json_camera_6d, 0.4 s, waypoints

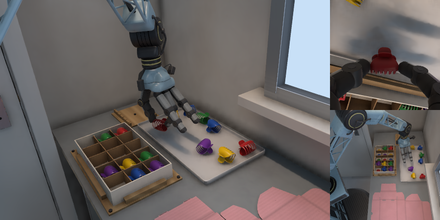R -16 28 938, 13 91 40, 74 18 -64, 44, tips 0 -36 176, 30 122 159, 0 31 178, -30 118 162. Base. Camera 527, -8 -89 -46
{"arm": {"position": [-0.016, 0.028, 0.938], "rotation": [0.655, -0.384, 0.651, 0.744, 0.182, -0.643], "gripper": 0.044, "thumb": [0.000, -0.036, 0.176], "index": [0.030, 0.122, 0.159], "middle": [0.000, 0.031, 0.178], "ring": [-0.030, 0.118, 0.162]}, "base": [0.000, 0.000, 0.000]}

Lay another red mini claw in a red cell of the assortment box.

{"arm": {"position": [-0.044, 0.020, 0.902], "rotation": [0.077, -0.452, 0.889, 0.987, -0.091, -0.132], "gripper": 0.041, "thumb": [0.000, -0.034, 0.175], "index": [0.030, 0.122, 0.159], "middle": [0.000, 0.030, 0.177], "ring": [-0.030, 0.123, 0.158]}, "base": [0.000, 0.000, 0.000]}
